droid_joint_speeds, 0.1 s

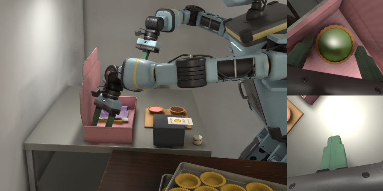R joints 131 49 -105 104 101 -60 -2, 546 -186 174, 25 34 -91, 82 -57 1, 0. L joints 111 20 -104 59 73 -74 85, 688 229 34, 28 25 -93, 65 -76 -1, 73. Torso joints 432. Base. Camera 509 1333 580, 2 -94 -35, -100 -3 3

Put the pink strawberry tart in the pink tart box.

[0.00, 0.00, 0.00, 0.00, 0.00, 0.00, 0.00, 1.00, 0.07, 0.05, 0.03, 0.16, 0.00, -0.10, 0.07, 0.33, 0.000, 0.000, 0.000, 0.00]
